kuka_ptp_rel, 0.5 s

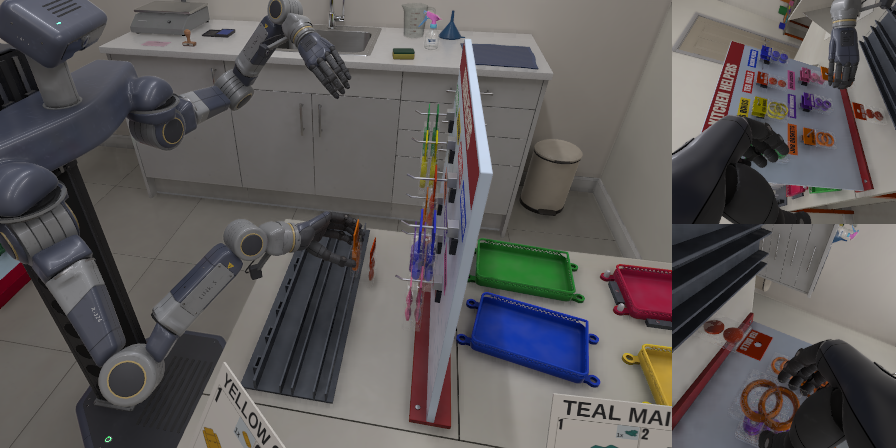R joints 27 49 -62 101 30 -47 -60, 603 1 163, 93 -1 -38, 1 100 -1, 53, tips 15 12 125, 21 80 125, 4 80 125, -12 80 121, -27 81 109. L joints 71 91 -40 82 -70 85 120, 501 341 382, 60 0 -80, -30 93 -22, 64, tips 15 -7 125, 21 -86 126, 4 -86 125, -12 -86 122, -27 -89 109. Torso joints 450. Base. Camera 705 -726 788, -15 78 -60, 98 18 0

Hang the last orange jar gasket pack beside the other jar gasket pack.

R: PTP_REL {A1 -22.13, A2 9.26, A3 5.61, A4 -17.14, A5 -9.04, A6 0.64, A7 10.97}
R: GRIP(38.5)
R: SET_ring({ring_x -0.2, ring_y 1.4, ring_z 0.1})
R: SET_little({little_x 0.0, little_y 1.1, little_z 0.0})
L: PTP_REL {A1 -0.01, A2 0.03, A3 0.00, A4 0.05, A5 0.00, A6 -0.02, A7 0.06}
L: GRIP(63.2)
